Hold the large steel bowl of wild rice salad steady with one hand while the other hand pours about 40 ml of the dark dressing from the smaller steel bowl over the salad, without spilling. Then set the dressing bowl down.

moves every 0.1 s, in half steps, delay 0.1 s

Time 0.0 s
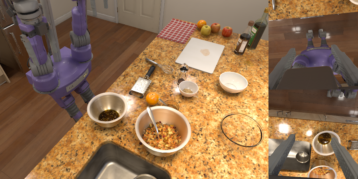C545 R421615402500600500550500587080e381609468 L462610489500600500450500413080e423608550

hold
R500504500500496500500 L506504495499500498500
R503510500499492498500 L514510486496498498500
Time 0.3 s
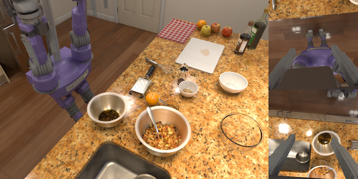C545 R421615402500600500549500587080e381609468 L463610489500600500450500413080e423608550

R506516501500484497500 L527522473493498498500
R510524502499476496500 L542534457491496495500
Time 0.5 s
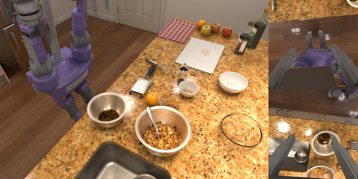C545 R421617402501600500546500589080e380609470 L465612486501600498451499413080e423608550

R514536501499466493500 L556546443486494493500
R515548503499454493500 L567552434482494491500
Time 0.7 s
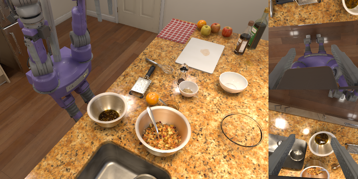C545 R423620402503600500536499593080e379608473 L470616481503600494452496412080e423607551

R517554502498446491500 L572556427480494491500
R521558503495442488500 L574556426480494491500
